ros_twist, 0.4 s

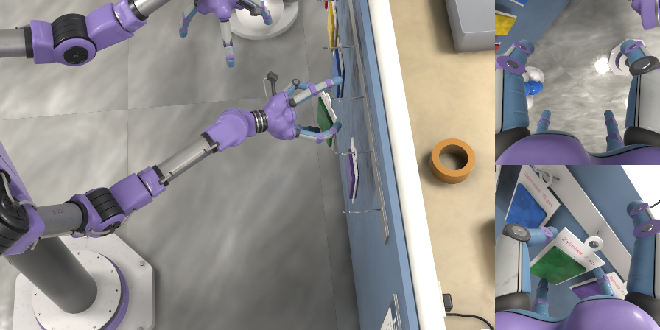R 874 -218 96, 95 -21 -23, -22 -98 0, 105, tips 0 -62 179, 119 0 175, 0 62 179, -121 0 175. L 736 48 264, 0 0 -100, -41 -91 0, 195, tips 0 110 179, 110 0 179, 0 -110 179, -110 0 179. Camera 258 -1034 1897, 18 39 -90, 85 -52 -6

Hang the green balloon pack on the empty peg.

right_twist: {linear: {x: -0.108, y: -0.076, z: 0.002}, angular: {x: 0.01, y: 0.01, z: -0.04}}
right_gripper: {position: 0.090}
right_thumb: {thumb_x: 0.000, thumb_y: 0.000, thumb_z: 0.000}
right_index: {index_x: 0.000, index_y: 0.000, index_z: 0.000}
right_middle: {middle_x: 0.000, middle_y: 0.000, middle_z: 0.000}
right_ring: {ring_x: 0.008, ring_y: 0.000, ring_z: 0.002}
left_twist: {linear: {x: 0.000, y: 0.000, z: 0.000}, angular: {x: 0.00, y: 0.00, z: 0.00}}
left_gripper: {position: 0.195}
left_thumb: {thumb_x: 0.000, thumb_y: 0.000, thumb_z: 0.000}
left_index: {index_x: 0.000, index_y: 0.000, index_z: 0.000}
left_middle: {middle_x: 0.000, middle_y: 0.000, middle_z: 0.000}
left_ring: {ring_x: 0.000, ring_y: 0.000, ring_z: 0.000}
